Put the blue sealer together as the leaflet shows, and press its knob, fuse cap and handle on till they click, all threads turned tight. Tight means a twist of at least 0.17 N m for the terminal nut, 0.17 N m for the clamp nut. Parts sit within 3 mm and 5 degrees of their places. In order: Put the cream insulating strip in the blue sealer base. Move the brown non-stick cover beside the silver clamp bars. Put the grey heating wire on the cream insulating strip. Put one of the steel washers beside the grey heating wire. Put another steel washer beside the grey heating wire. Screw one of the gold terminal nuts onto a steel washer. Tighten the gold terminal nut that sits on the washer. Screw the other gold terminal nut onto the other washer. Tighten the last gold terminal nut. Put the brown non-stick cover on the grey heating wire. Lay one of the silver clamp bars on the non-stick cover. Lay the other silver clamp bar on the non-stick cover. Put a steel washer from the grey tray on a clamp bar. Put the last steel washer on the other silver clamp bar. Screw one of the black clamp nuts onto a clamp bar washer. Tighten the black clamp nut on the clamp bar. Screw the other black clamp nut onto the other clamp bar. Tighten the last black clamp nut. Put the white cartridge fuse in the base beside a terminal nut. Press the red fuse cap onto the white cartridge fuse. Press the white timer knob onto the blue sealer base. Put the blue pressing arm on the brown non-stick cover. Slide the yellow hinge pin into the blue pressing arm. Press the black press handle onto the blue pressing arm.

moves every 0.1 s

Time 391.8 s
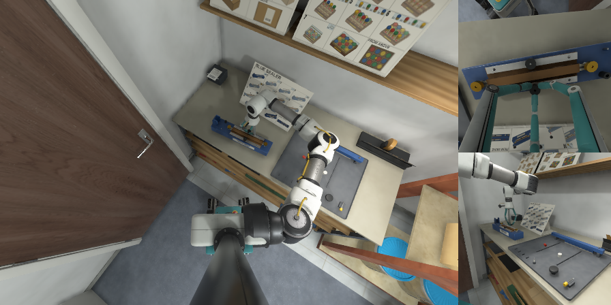C568 R531754386499600503462497592017t500487698i512508699m485509699e599674326

R499500498500492499500t499515495m528486487
R499500498500492499500
R499500499500492500500
R499500499500493500500
R499501499500495500500
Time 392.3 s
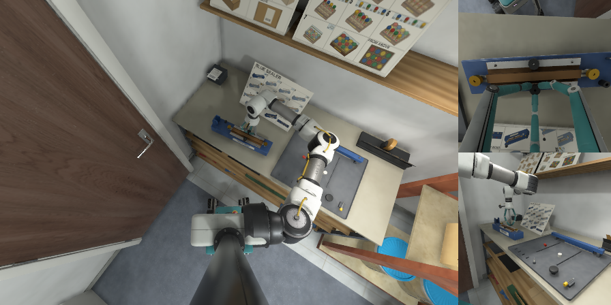C568 R531754386499600503451497587017t500487698i512508699m485510699e599674326

R499503499500497500500
R499504499
R499505499
R499505498
hold
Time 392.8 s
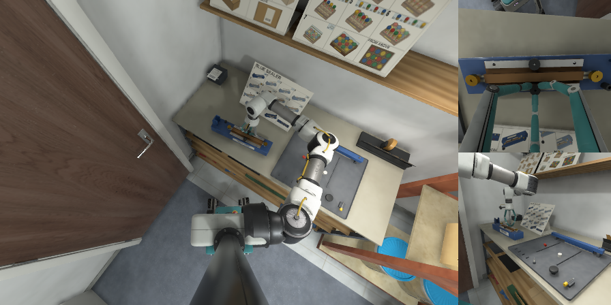C569 R531756386499600503450497587017t500488698i512508699m485510699e599675326

hold
hold
R499500498
Rt499514496i475489490m528484487
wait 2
R499500498500517500500t499514495
R499500498500535500500
R499500498500553500500
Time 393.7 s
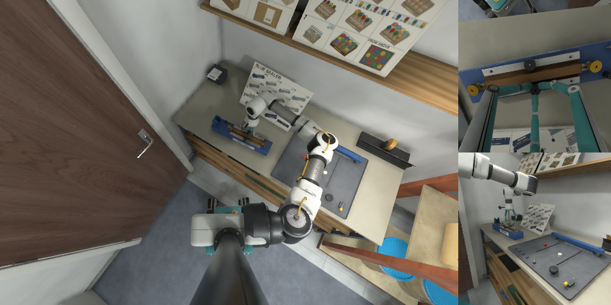C568 R531756386500600503472497596017t500488698i512508699m485510699e599675326

R499500498500564500500
R499500498500570500500
R500500498499573500500
R500500498499574500500t499513496i473489489
R500500498499574500500t499513496i472490489m527481487
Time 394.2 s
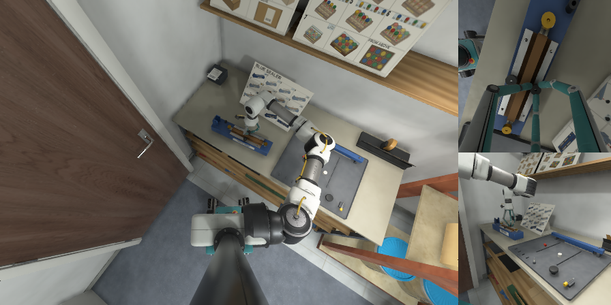C569 R531756386502600502560498580017t500488698i514507699m487511698e597678327

R500500497499574499500t499513496m527480486
R501500497499573499500
R501500496499573499500t499514495i471492488
R500500496500573499500t499514495i470494488m524481487
R500500496500574499500
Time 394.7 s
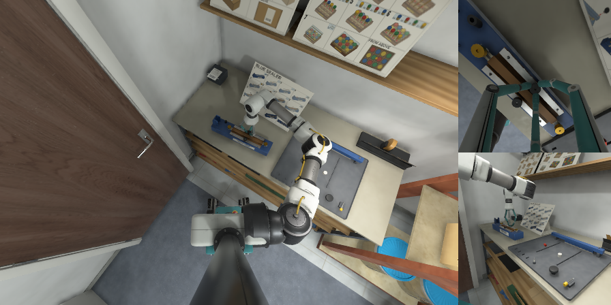C569 R532756386502600499596498473017t500486699i515506699m488510698e596681326

R500500495499574500500t499515495i470495489m525480486
R500500495499574500500
R500500495499573500500
R499500495499573500500
R499500495499573500500t499518494i471497489m524483487
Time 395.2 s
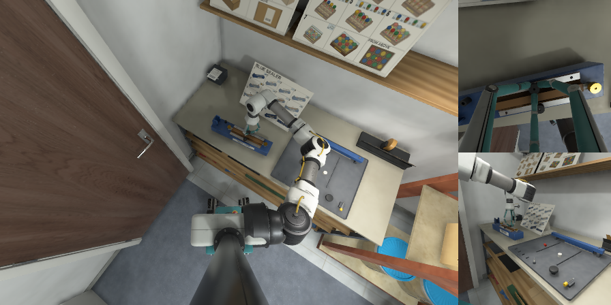C569 R532756386499600498521498402017t500484699i514505699m487507698e595685325

R498500495499573500500m524484488
R498499495499573500500
R497499495499573500500t499519494i475495491m526487488
R497499496499574501500
R496499497499574501500t499519494i478493492m529489488
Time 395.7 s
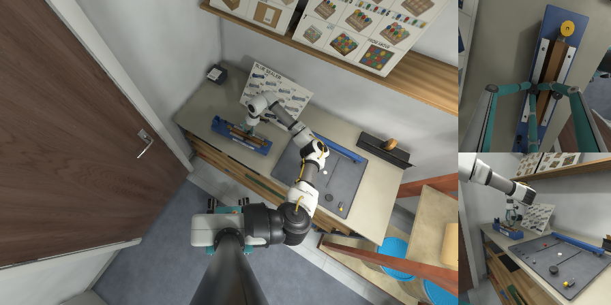C569 R532757386497600499423497437018t500485699i509508698m482504698e595689323

R497499497500573500500
R496499497500573500500t499518494i479491491m530489488
R497499497500572500500
R497499498500566501500t499517494i479490491m531489488
R498499498500556501500t499513496i484492494m523491492
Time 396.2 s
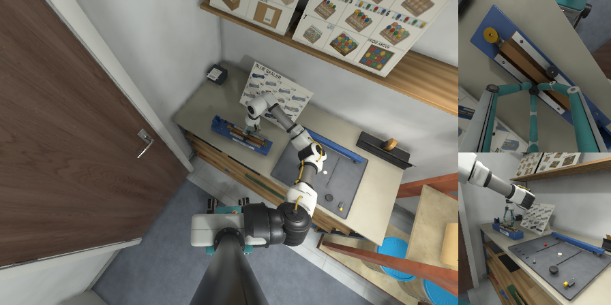C568 R531757386498600502404497527017t500486699i509509698m482507699e595694321

R498499498500538500500t500504499i494497498m508496497
R498499498500520500500t500499500i500500499m499499500
Rt500498500i501500499
R499500499500502500500t500497500i501501500m499499500
Rt500497500i502501500m499500499
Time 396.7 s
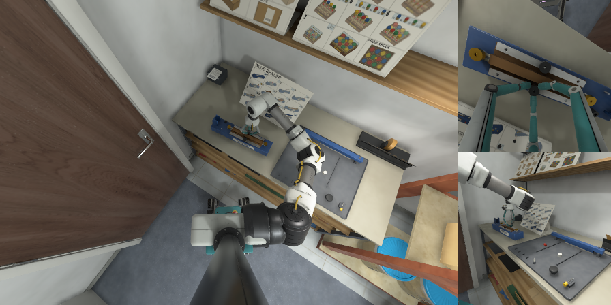C568 R531757386498600503418497557022t500483699i511509698m480508699e594696321

Rt500496500i504502500m497501499
Ri504503500
Ri505503501
R499498499500491500500i505503502m501499500
R499498499500476500500m503498500
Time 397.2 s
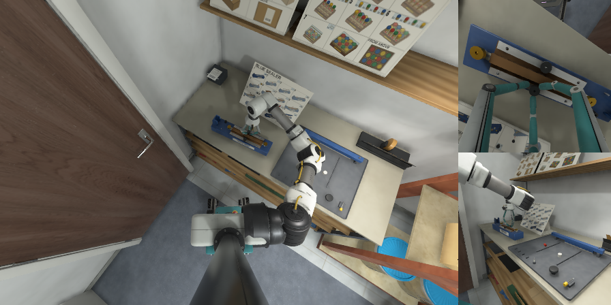C568 R531757386498600502415497553027t500480699i512511698m478508698e594696321

R499498500500458500500i506502502
R500498500500444500500m502499500
R500498500500435500500i507500502
R500499500500431500500
R500499500500430500500
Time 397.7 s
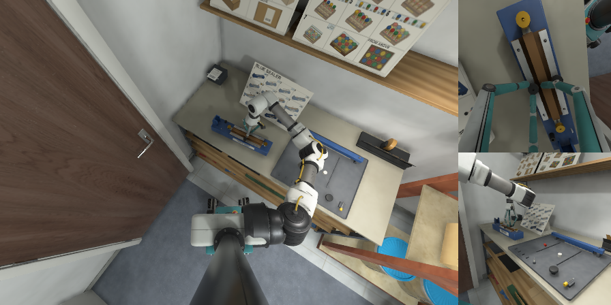C568 R531756386497600500402497479028t500480699i516513699m480507698e596691323

R500499501500430500500i502499501
R500499500501430500500
R500499500501430500500i501498500
R499499499501430500500i500498500
R499499500500430500500i500499500
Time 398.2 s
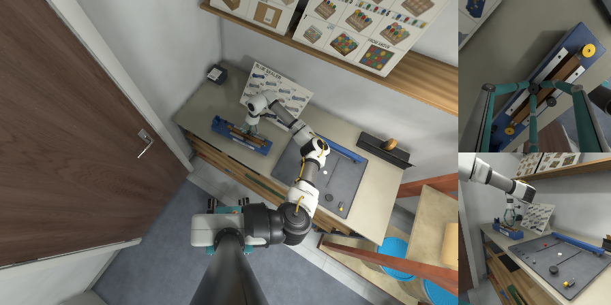C568 R532756386498600497479497402028t500480699i517511699m480507698e595686325

R498498499500430500500i498500499
R498498499500430500500i497500499
R498498499501430500500
R499499499501430500500
R499498499500430500500t500499500i501501500
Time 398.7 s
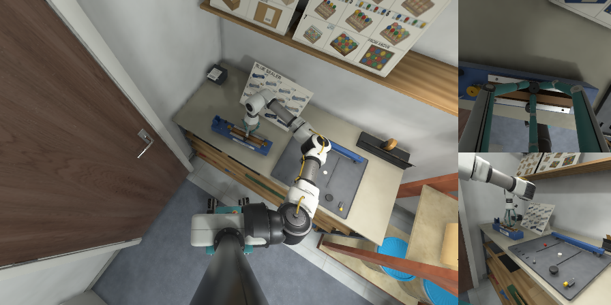C568 R532756386502600498574497433027t500480699i514511698m480507698e595682327

R499499499500430500500i503501501m500502501
R499499499500430500500
R499498498500430500500t500499501i503500501m500503501
R499498498500430500500
R499499498500430500500
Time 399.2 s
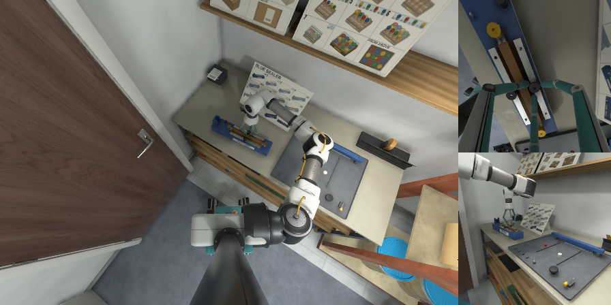C568 R532756387503600500598497520030t500479699i518512699m480510699e596679327

R499499498500429500500
R500500498500430500500
R500500499500430500500t500498500
R500500499500430500500
R500500499500433500500
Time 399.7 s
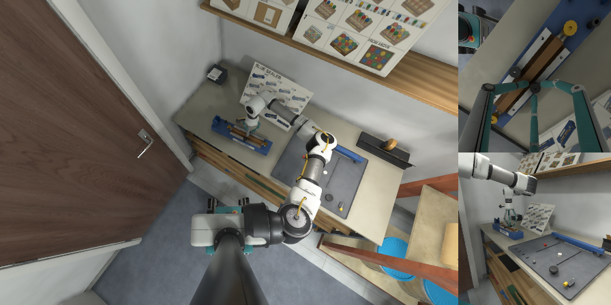C568 R532756387501600503522497598031t500478699i518512699m480510699e598676327

R499500499500440500500
R499500498500455499500t500504500i496497500m504498500
R499499499500473499500
Rt500504500i496497500m504498500
Rt500504500i497498500m504498500
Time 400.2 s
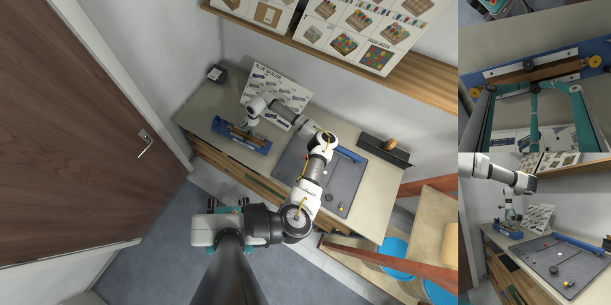C568 R532756386500600502471498596023t500482699i515509700m484508700e599674327

Rt500501500i497498499m504499499
R499499499t500507498i489493496m511495496
Rt500514494i479488491m520489491
Rt500518493i474485488m525486489
R499499499501502500500t500512495i479489491m520490492
R499498499501516500500t500509497i482490493m517492494
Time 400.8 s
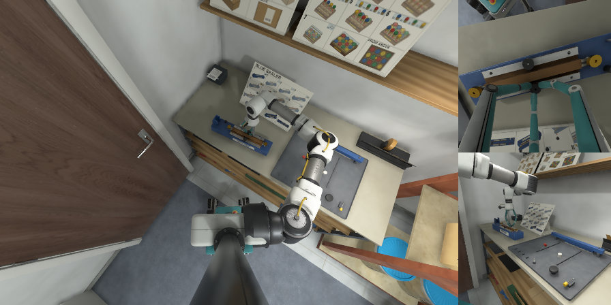C568 R532756386500600503473497596018t500486698i514508699m486506698e599674327

R499498499500533500500m517493494
R499498499500550500500
R499498499500561500500
R499499499500567500500
R499499499500570500500i480492493m516492494
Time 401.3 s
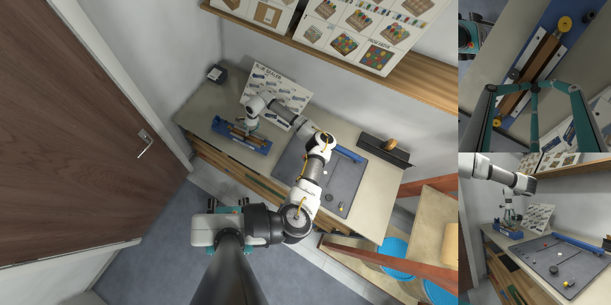C568 R532756386502600502550498587018t500485698i515507699m487508698e598676327

R499499499500570500500
R500498499500570500500t500512496i478492491m517490493
R500499499500570500500i477492491
R500499499500570500500t500514495i474490490m519489492
R500499499500570499500t500516494i472489488m522489490
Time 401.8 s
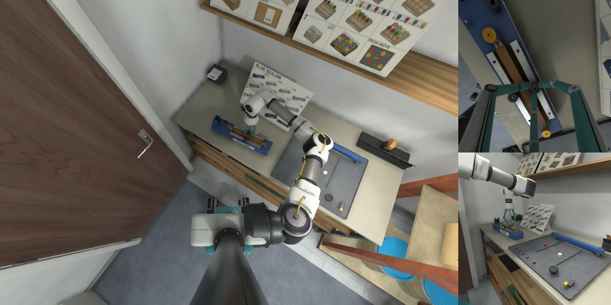C569 R532756386502600499600498501018t500485698i515507699m487506698e596679327

R500498499500570499500t500517494
R500499498500571499500
R501498498500571500500
R501498498500570500500
R501498497500570500500
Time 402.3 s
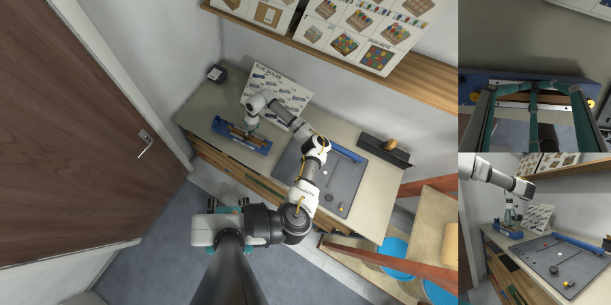C569 R532756386500600497551498414017t500485698i514507699m486505698e596682326

R501499497500570500500m524492491
R501499497499570500500
R500498497499570500500
R500499496499570500500i475487489m525492490
R500498496500570500500
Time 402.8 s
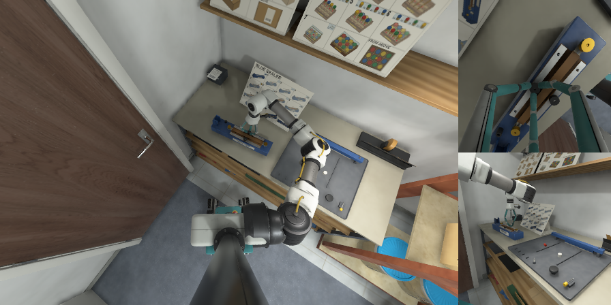C569 R532756387498600498460497408017t500485698i513508699m486505699e596686324

R499498496500570500500
R499499496500570500500
R499498496499570500500
R499499496499570500500m526493489
R498498497499569500500
